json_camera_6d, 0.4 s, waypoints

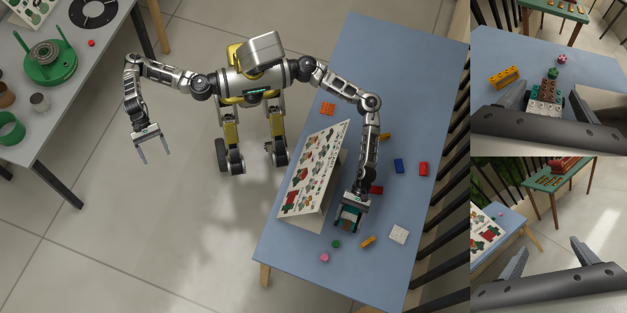R -303 -1 1783, 38 91 20, -90 41 -14, 82. L 461 265 1889, -30 93 22, -92 -34 20, 84. Base. Camera 1914, -4 -42 -91
{"right": {"position": [-0.303, -0.001, 1.783], "rotation": [0.208, 0.126, -0.970, -0.903, 0.405, -0.141], "gripper": 0.082}, "left": {"position": [0.461, 0.265, 1.889], "rotation": [-0.258, 0.144, -0.956, -0.919, -0.340, 0.197], "gripper": 0.084}, "base": [0.000, 0.000, 0.000]}

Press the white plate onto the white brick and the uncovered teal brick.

{"right": {"position": [-0.303, -0.001, 1.783], "rotation": [0.208, 0.127, -0.970, -0.903, 0.405, -0.141], "gripper": 0.082}, "left": {"position": [0.464, 0.247, 1.871], "rotation": [-0.259, 0.150, -0.954, -0.920, -0.340, 0.196], "gripper": 0.085}, "base": [0.000, 0.000, 0.001]}
